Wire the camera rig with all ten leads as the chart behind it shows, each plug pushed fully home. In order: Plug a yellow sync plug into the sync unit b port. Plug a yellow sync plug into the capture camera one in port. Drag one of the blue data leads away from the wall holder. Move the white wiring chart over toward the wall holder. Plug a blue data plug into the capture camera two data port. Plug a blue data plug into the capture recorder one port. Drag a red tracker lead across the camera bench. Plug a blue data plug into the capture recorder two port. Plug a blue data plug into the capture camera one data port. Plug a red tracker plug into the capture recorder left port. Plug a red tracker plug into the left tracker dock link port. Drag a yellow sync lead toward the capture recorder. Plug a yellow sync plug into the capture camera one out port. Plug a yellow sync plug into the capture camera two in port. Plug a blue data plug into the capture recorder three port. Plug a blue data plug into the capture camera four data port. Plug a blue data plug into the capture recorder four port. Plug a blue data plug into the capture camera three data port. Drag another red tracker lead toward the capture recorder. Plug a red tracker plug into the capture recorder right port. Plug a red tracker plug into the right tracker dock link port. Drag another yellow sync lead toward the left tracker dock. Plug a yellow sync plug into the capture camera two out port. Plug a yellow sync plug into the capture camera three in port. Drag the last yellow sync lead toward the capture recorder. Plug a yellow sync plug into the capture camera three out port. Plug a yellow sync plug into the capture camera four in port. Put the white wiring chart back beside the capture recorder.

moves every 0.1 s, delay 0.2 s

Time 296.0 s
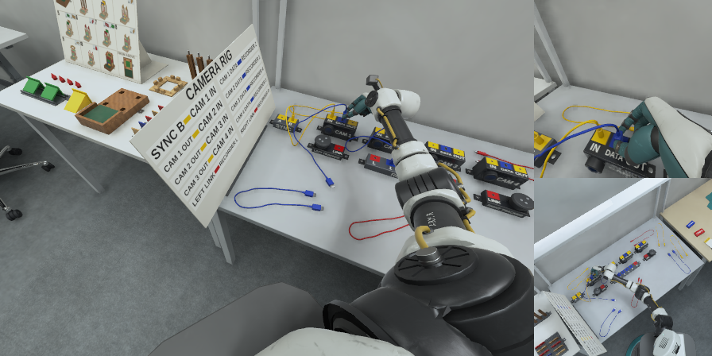C553 R577632426445580524538499592004t514533624i516559625m507545562r490543555l478542550e580593310 E471550

R500503498
R499502498
R499503498t502516495i503484494
Rt502519494i503481493
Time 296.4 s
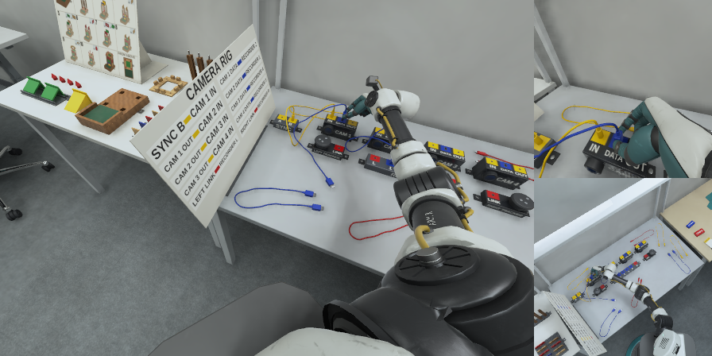C553 R577633426445580525538498592005t515533624i516559626m507545562r490543555l478542550e579593311 E471550

Rt502521492i504479491
Rt502524491i504477490
Rt502527489i504474488
Rt503527489i501473487
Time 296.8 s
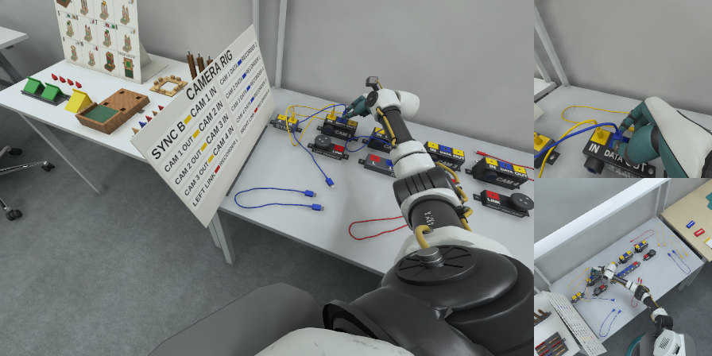C553 R577633426445580524538498592004t515533624i520559626m507545562r490543555l478542550e579593311 E471550

Rt504527489
hold
R499502497t505529488
R499504497i505472487
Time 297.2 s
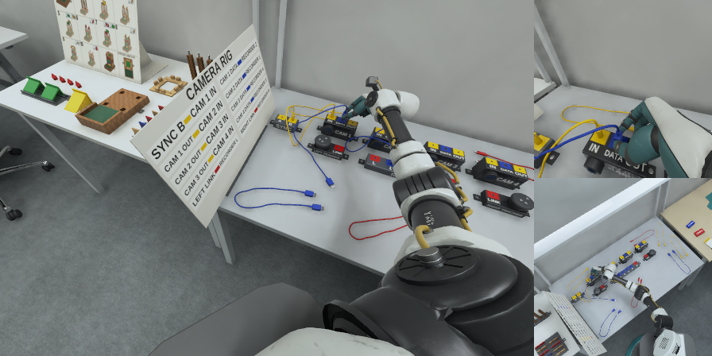C553 R577633426445580525538498592004t515533624i517559625m507545562r490543555l478542550e579593311 E471550

R499506497
R499507497
R498507497
R498508497
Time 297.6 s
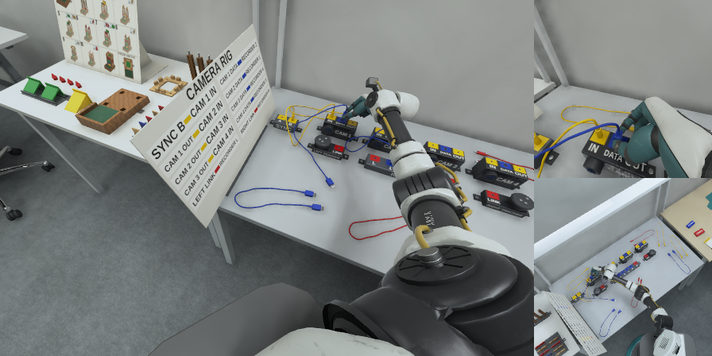C553 R577634426445580525539498592004t517534624i516559626m507545562r490543555l478542550e579593312 E471550

hold
hold
hold
R498509497t501531486i506469484
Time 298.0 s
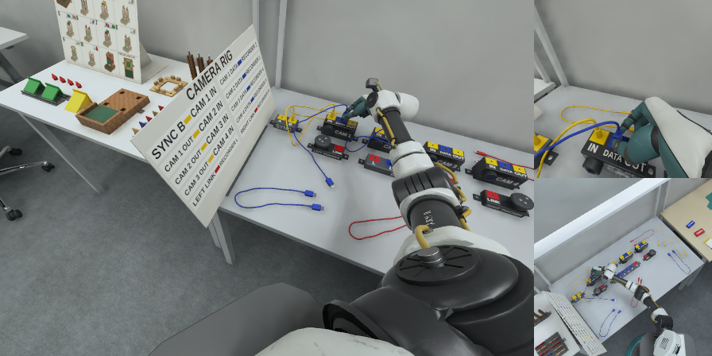C553 R578634427445579525539497592004t518534624i516559626m507545562r490543555l478542550e579593312 E471550

R498511497i506468484
R497511496
R497510496i506468483
R497510497
hold
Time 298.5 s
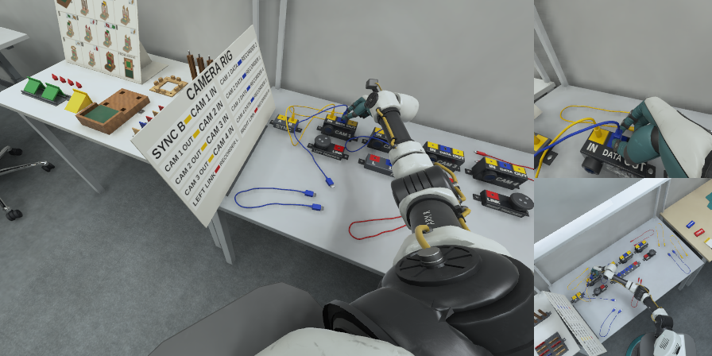C553 R578634427445579526539497592003t518534624i517559626m507545562r490543555l478542550e579593312 E471550

hold
R497504497t500524490i504475489
R498499497t500508497i502491497
R498498498t500499500i499501500
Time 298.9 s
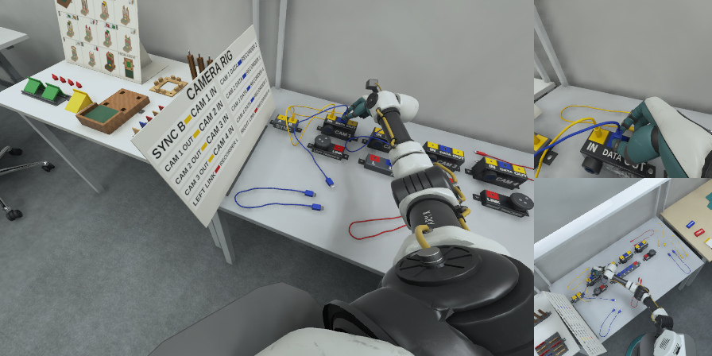C553 R578634427445579526539497592003t518534624i516559625m507545562r490543555l478542550e579593312 E471550

R498497498499500499500t500497500i499503500
R496494498497500495500t500495500i499504500
R495490498495500490500t499492500i499508499m500499505r500498504l501498503
R494486500494500487500t498495500i499506499m500499504r500499503l500499503
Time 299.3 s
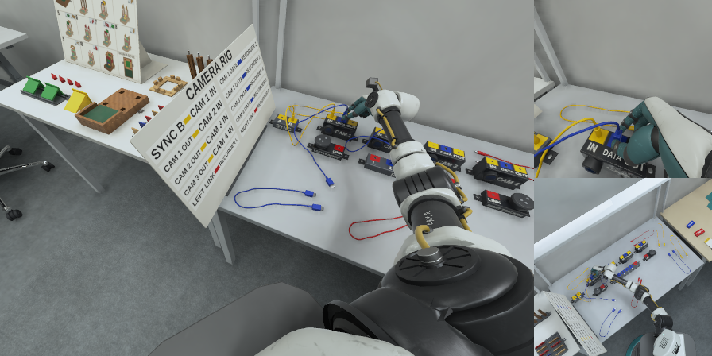C553 R577634426445580524539498592008t518531624i516562626m507545562r490543555l478542550e579593311 E471550

R495486500494500486500i499503500m499500506r500498506l501498506
R495485500494500486500m499500506r500499504l500499503
R495487499495500487500m500501504l501498503
R497490499496500492500m500500502r500500502l501499503
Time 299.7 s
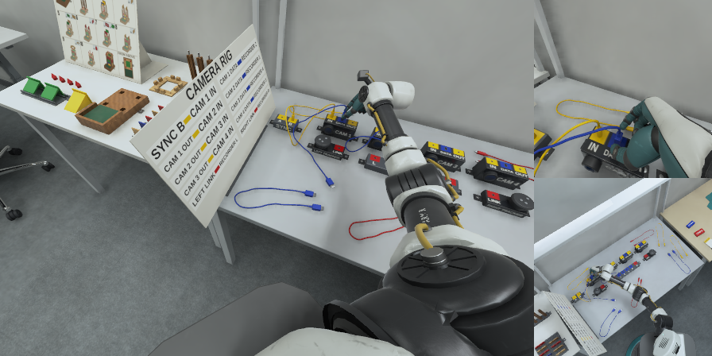C553 R576631426457589518538500592016t516525624i515568625m507544567r490541559l478540554e575593314 E471550

Rm500500502r500500502
Rr500500502
Rm500500502r500500502l500500501
Rr500500502
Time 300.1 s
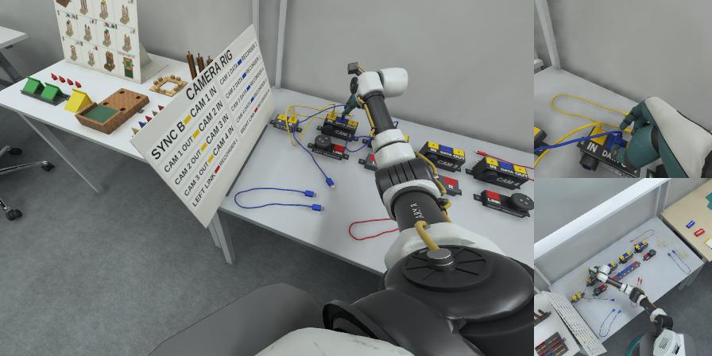C553 R576628426468594513538500592016t516525624i515568626m506544571r490541563l479539558e571592317 E471550

Rt499503501i500494500m500499502
R500499498
Rt500504500i501494500m500500501
Rt500506500i501494500
Ri501494500
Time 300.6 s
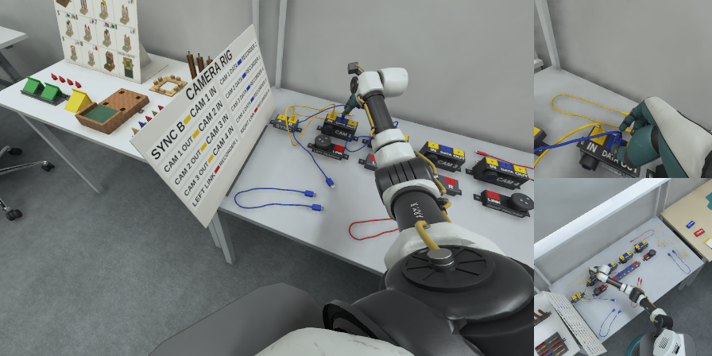C553 R576628426468594513538500592011t515528625i515563626m506543574r490541566l479539559e571592317 E471550

Rt500505500i501494500
Rt500505500i501494500
Rt500505500i501494500
Rt500505500i500495499
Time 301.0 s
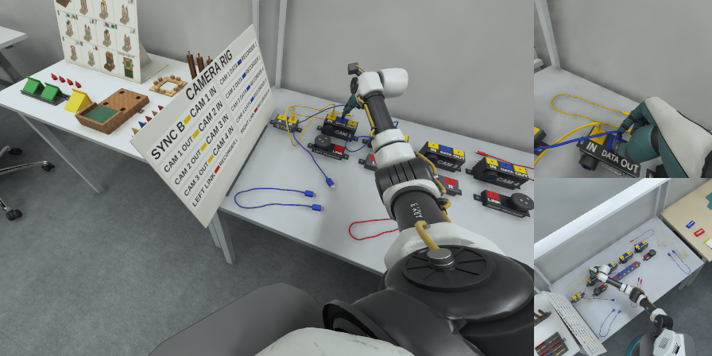C553 R576628426468594513538501592002t515534625i516556626m506544574r490541566l479539559e571592317 E471550

Ri500498500
R500500498t501513496i502485495m500500498r500500499l500501499
R500504498t503526489i505472487m500500497r500500497l501501498
R500509498t504535482i507464480m500500497l501500497
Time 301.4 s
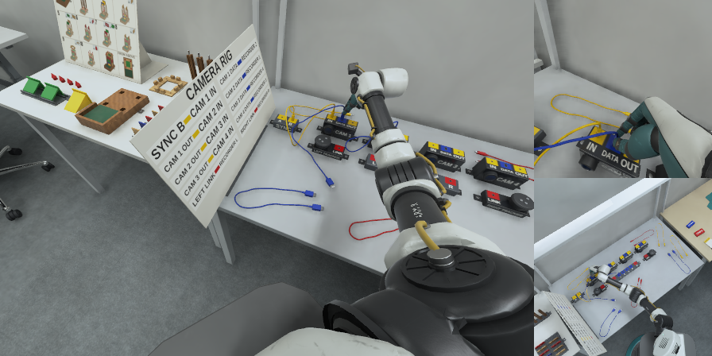C553 R576628426468594513538500592000t515537625i516554626m506544574r490541566l479539559e571592317 E471550

R499513498i507466480m500500497r500500497l501500497
R498516497t507528486i506473483m500500497r500500497
R498514498t509517492i503487491m500500497r500500497l500500498
R499508498t509516493m500500497r500500497l500500498
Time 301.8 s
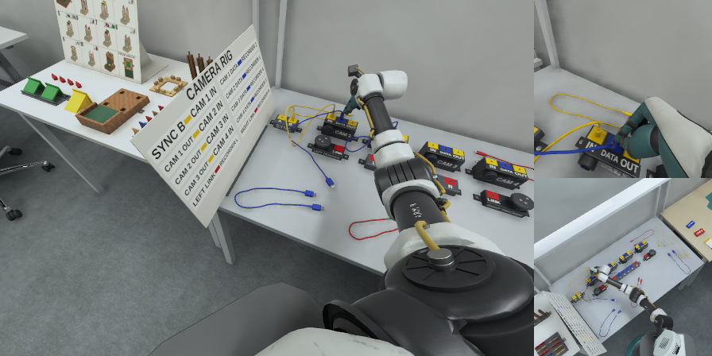C553 R576632426468594513538501592000t509553618i520533618m506544570r490541562l479539556e569593317 E471550

Rt508512495i501495497m500500497r500500497l500501498
Rt508510497i501498499m500500497r499501498
Rt508510497m500500497l500501499
Rt508508497i500499499r500502500
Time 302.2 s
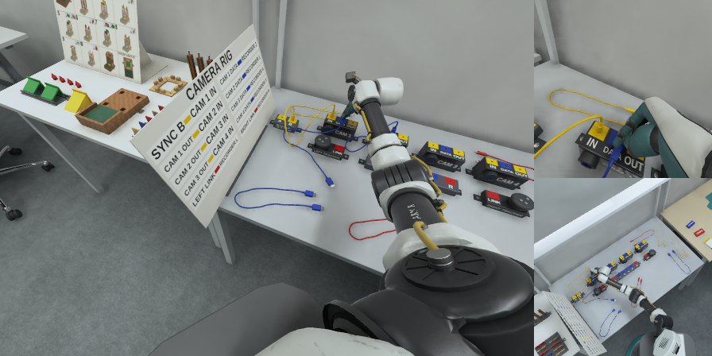C553 R576634426468594513538500592000t509552619i520533618m506545567r490540559l479540553e569594317 E471550

Rt507501501i499505503m500499500r500501501l500500501
R499501498500500499500t507499501i499507504m500499501
R499500497t507493503i498514506m500500502r500500502l500500502
R498500496t506483504i496524506m500501504r500498503l500500503
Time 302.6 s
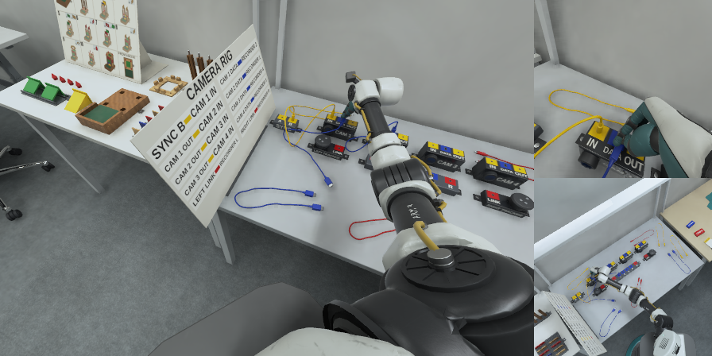C553 R576634427468594513538500592000t509550620i519536619m506544566r490542559l478540553e569593317 E471550

R498498497t506476504i496530505m500500505r500499503l500499503
R498496497i496528504m500500506l500500503
R499492498m500499505r500500502l500500502
R500488499m500500502r500500502
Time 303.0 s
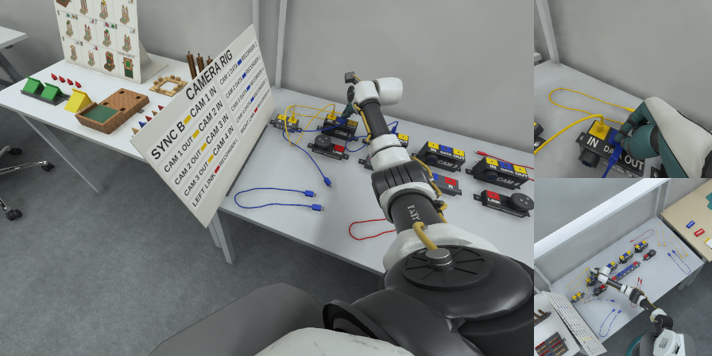C553 R576635426469594513538500592001t512535623i516558625m506544571r490541562l478540557e569594316 E471550

R500486499i500502500m500499501r500500502l501500501
R500486499r500500502
R500486499l501499501
R500488499
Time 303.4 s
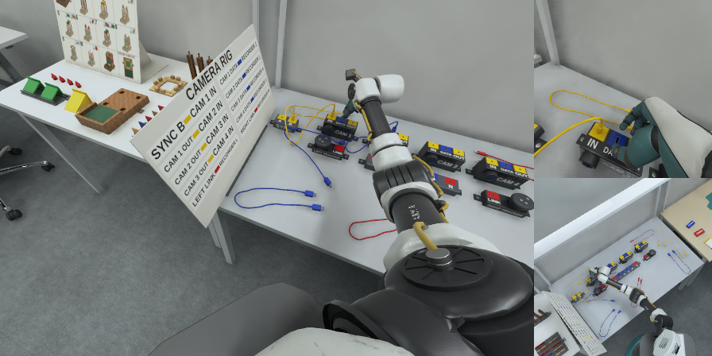C553 R576631426469594513538500592015t515526624i515568625m506544574r490541564l478540558e570593316 E471550

R499491499
hold
hold
R500498498
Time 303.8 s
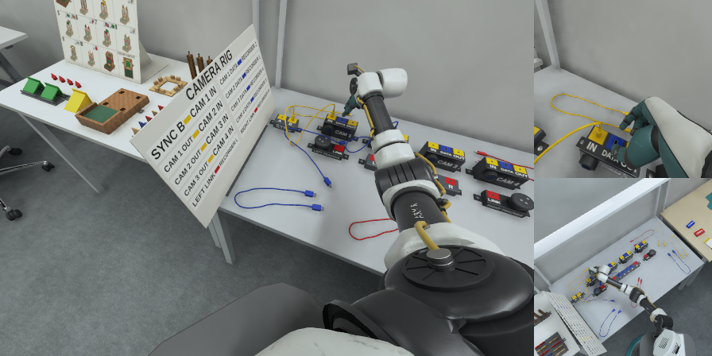C553 R576628426469594513538500592015t515526624i515568625m506543575r490541566l479539559e570592317 E471550

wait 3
R500497498
hold
hold
R500498498
hold
Rt500501500i499499500
R500498497t500505500i500496500
R502499495i500495500
R502499494t500505500i500495500
Rt500504500i500495500
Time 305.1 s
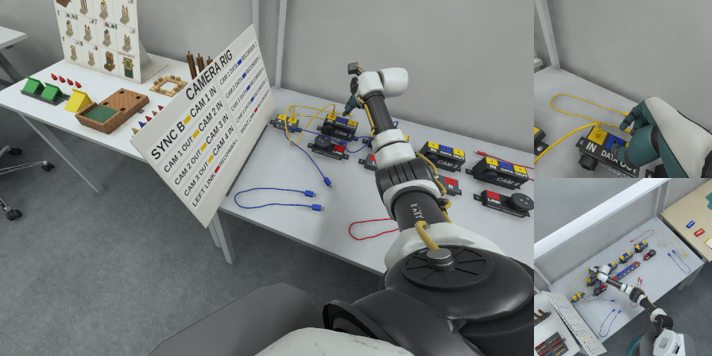C553 R576628426469594513538500592011t515529624i515566625m506543575r490541566l479539559e571593316 E471550

Rt500504500i500495500
R499498498t500504500i501495500
Rt500504500i501495500
Rt500504500i501495500
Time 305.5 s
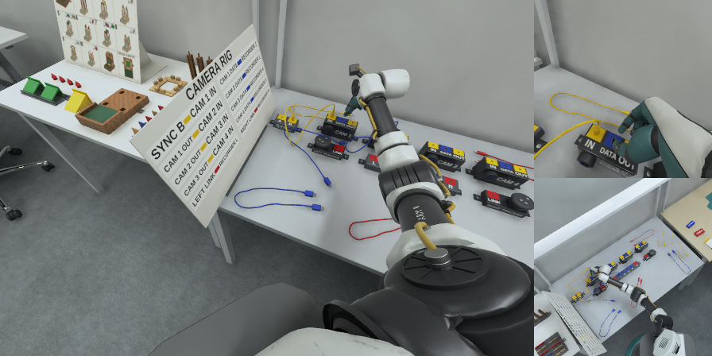C553 R577628425469594513538500592003t515534624i516559626m506543575r490541566l479539559e572593315 E471550

Rt500504500i500495500
Rt500504500i500495500
R499498500t500505500
R498498503t500502499i500497499
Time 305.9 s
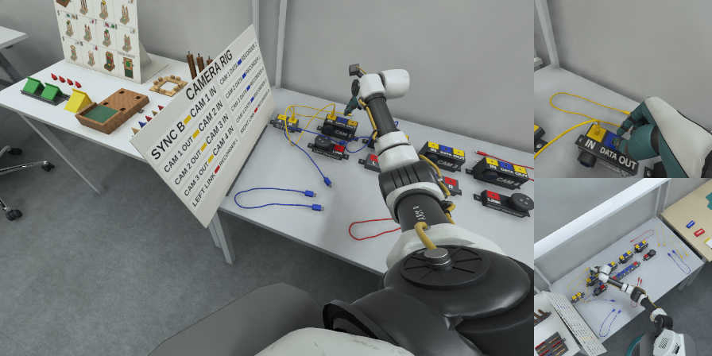C553 R577628425469594513538500592000t515539624i516554626m506543575r490541566l479539559e572593315 E471550

R497501504t501511496i502488496m500500498r500500499l500500499
R498504501t501506498i501495498m500500497r500500497l500500497
R499507499t500505499i500497499m500500497
R500509497t500504499i500499500m500500498
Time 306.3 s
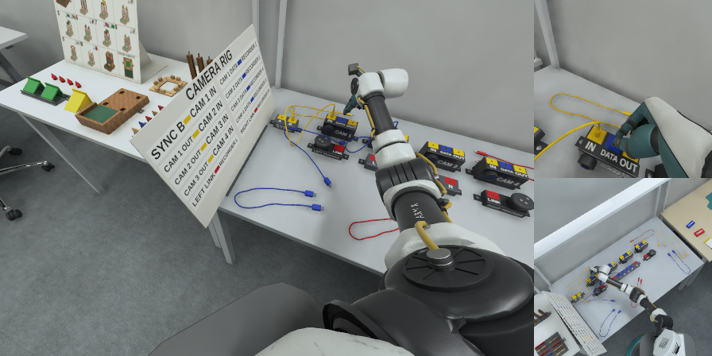C553 R576629426468594513538500592000t515540624i517550625m506543573r490540565l479539559e570592317 E471550

R499510497t500504499i500501500r500500501l500500501
R499511497t501506498i501497499m500500501
R499508498t501506498m500500499r500500499l500501500
Rr500501498l500501498
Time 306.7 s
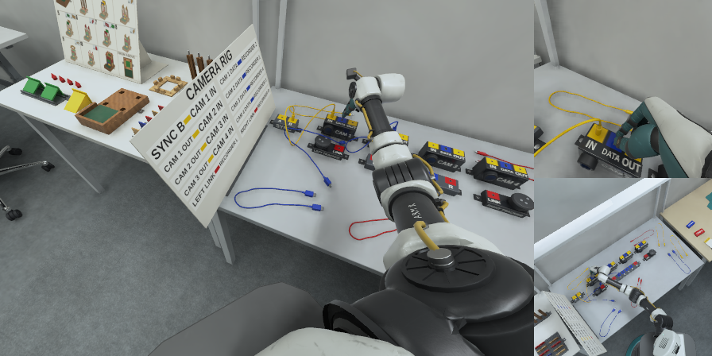C553 R576633426469594513538500592000t515540625i517552626m506543571r490540563l479539557e569594317 E471550

R500498498m500501498
Rm500501498r500501498
hold
R499495498t500504499m500500499
